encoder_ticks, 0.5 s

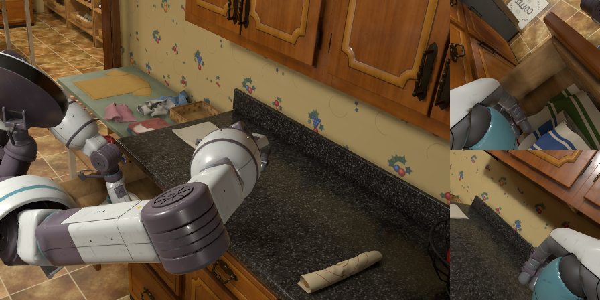R joints 5 121 31 124 81 -30 44, 689 -233 1209, 29 13 -95, 86 39 32, 27, tips 21 34 153, 29 82 154, 6 81 155. L joints -39 117 35 126 74 -36 -26, 535 294 789, 17 35 -92, -9 94 34, 33, tips 21 -31 153, 30 -84 154, 6 -84 154. Torso joints 424. Base. Camera -179 -1171 1957, 56 68 -47, 79 -60 6
2110,3420,2405,3454,2964,1704,2549,27,21,34,153,29,82,154,6,81,155,1606,3381,2445,3478,2890,1636,1750,33,21,-31,153,30,-84,154,6,-84,154,424,0,0,2048

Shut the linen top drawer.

2108,3420,2405,3454,2963,1705,2550,27,21,34,153,29,82,154,6,82,155,1639,3342,2458,3480,3000,1624,1654,31,21,-32,153,30,-83,154,6,-83,154,425,0,0,2048
